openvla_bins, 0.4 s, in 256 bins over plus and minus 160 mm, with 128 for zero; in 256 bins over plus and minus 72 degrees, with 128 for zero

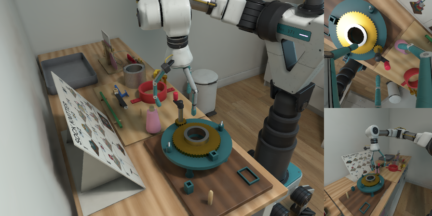R 61 -20 831, 8 79 61, -53 -48 70, 128, tips 0 -70 200, 61 35 200, -61 35 200. Base. Camera 648, -5 -81 -58

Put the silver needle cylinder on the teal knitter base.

124 98 110 128 129 128 187 128 128 128 128 128 128 128 128 128 128 128 128
